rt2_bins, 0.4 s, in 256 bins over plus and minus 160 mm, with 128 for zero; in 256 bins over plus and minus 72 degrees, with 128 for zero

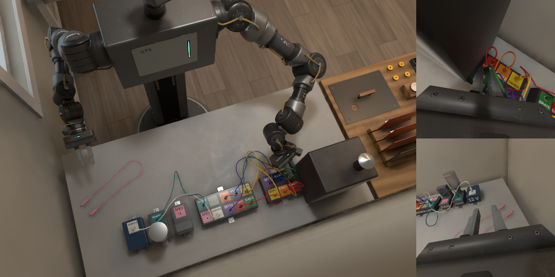R 301 -400 176, 94 0 -35, 0 -100 0, 26. L 577 371 108, 65 28 -71, 39 -92 0, 11. Base. Camera 778 -96 1489, -31 13 -94, 32 95 2

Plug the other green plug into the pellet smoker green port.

0 128 128 128 128 128 128 195 128 128 122 128 128 128 255 128 128 128
